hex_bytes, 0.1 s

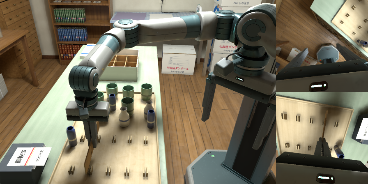R -157 568 569, 0 100 0, -100 0 3, 3. L 234 375 429, 0 100 0, -68 0 73, 128. Base. Camera 632, 0 53 85, 100 0 0

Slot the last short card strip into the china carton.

8027FC7D5800800800FF5800800800800800800000800800800
